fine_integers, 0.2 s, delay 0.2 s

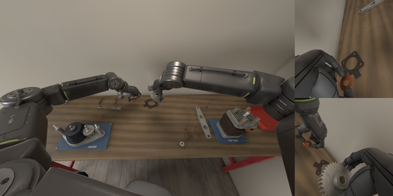R 508 56 1061, -1 0 -100, 89 45 -1, 61, tips 14 1 105, 20 75 106, 5 75 105, -9 36 47, -18 35 42. L 548 204 946, 0 0 -100, -70 71 0, 13, tips 14 -21 91, 15 -56 92, 5 -37 56, -8 -35 50, -18 -34 45. Base. Camera 135 21 1426, 67 16 -72, 23 -97 0
50787,5601,106134,-16431,-26741,91,6117,1371,142,10489,1994,7550,10556,545,7487,10538,-892,3609,4695,-1841,3533,4229,54835,20412,94594,11952,-29037,-56,1307,1407,-2067,9137,1484,-5556,9195,530,-3711,5634,-806,-3457,5012,-1807,-3366,4527,0,0,0

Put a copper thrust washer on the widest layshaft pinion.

50711,5613,106257,-16435,-26746,71,4662,1445,2047,10476,1951,6666,10546,488,6568,10416,-911,3633,4690,-1795,3487,4274,54769,20420,94632,11957,-29048,-66,0,1360,-2401,8988,1552,-5105,9022,532,-3719,5581,-814,-3443,5049,-1783,-3364,4514,-5083,10067,1362
